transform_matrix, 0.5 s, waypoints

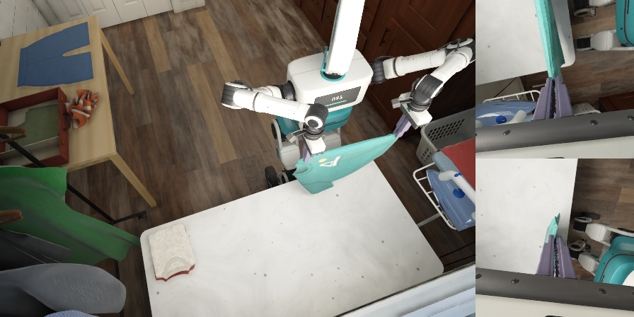R 372 -224 1102, -1 0 -100, -100 0 1, 4. L 373 158 1103, 0 0 -100, -100 0 0, 5. Base. Camera 899 -561 2115, -51 7 -86, 26 96 -7
right matrix: -0.003 -1.000 -0.007 0.372 -1.000 0.003 -0.001 -0.224 0.001 0.007 -1.000 1.102; gripper: 0.004
left matrix: -0.005 -1.000 -0.004 0.373 -1.000 0.005 0.002 0.158 -0.002 0.004 -1.000 1.103; gripper: 0.005
base: 0.000 0.000 0.000

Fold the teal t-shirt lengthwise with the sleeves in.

right matrix: -0.003 -1.000 0.002 0.377 -1.000 0.003 -0.002 -0.224 0.002 -0.002 -1.000 1.100; gripper: 0.000
left matrix: 0.004 -1.000 0.005 0.377 -1.000 -0.004 0.001 0.158 -0.001 -0.005 -1.000 1.101; gripper: 0.007
